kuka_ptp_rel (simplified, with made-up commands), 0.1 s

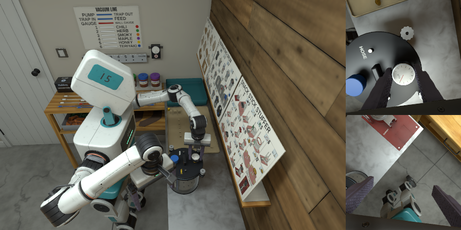R joints 162 51 -126 89 -49 115 -101, 359 -338 1294, 0 0 -100, -72 -70 0, 128. L joints 104 11 -90 76 -77 96 -22, 491 21 1073, 0 0 -100, 100 5 0, 47. Torso joints 396. Base. Camera 481 -702 1997, -11 75 -66, 99 15 -1

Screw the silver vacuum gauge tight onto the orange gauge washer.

L: PTP_REL {A1 -0.52, A2 -0.01, A3 0.76, A4 -0.01, A5 -0.68, A6 0.51, A7 -12.11}
L: GRIP(43.1)
